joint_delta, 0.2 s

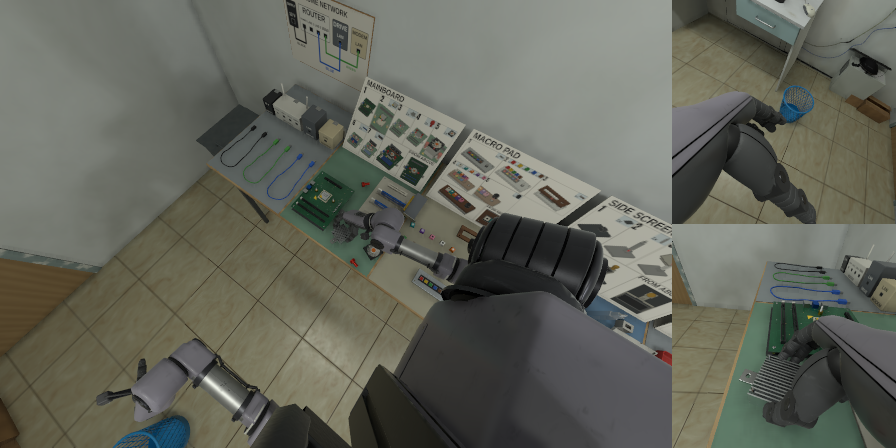R joints -29 16 111 25 -37 27, 339 -289 53, 14 45 -88, 95 -30 0, 53, tips 14 13 124, 23 80 125, 5 80 125, -11 40 60, -27 38 55. L joints 5 2 94 -35 -81 149, 500 404 166, 75 17 -65, 52 -75 41, 96, tips 15 12 123, 26 -105 124, 5 -106 125, -16 -106 122, -40 -102 103. Torso joints 588. Base. Camera 193 -45 875, 21 -29 -93, -81 -59 0

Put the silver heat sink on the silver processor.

R510485527387471642485t502523496i499489498m500488497r500500498l500500499 L501500499500500500500 B500500500
